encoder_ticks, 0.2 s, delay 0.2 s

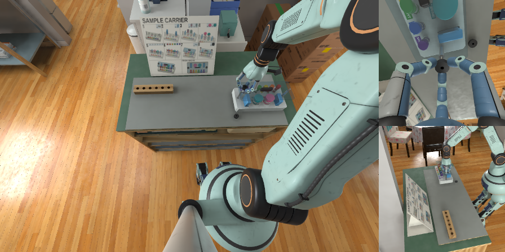R joints 12 18 108 2 46 -149, 434 -94 969, 0 0 -100, -72 70 0, 23, tips 0 -19 146, 17 10 146, -17 10 146. Torso joints 270. Base. Camera 29 208 1493, 36 -2 -93, -4 -100 0
2183,2252,3281,2070,2570,354,23,0,-19,146,17,10,146,-17,10,146,270,0,0,2048

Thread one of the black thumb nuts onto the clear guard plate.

2183,2262,3287,2070,2554,354,8,0,-14,144,9,5,142,-9,5,142,270,0,0,2048
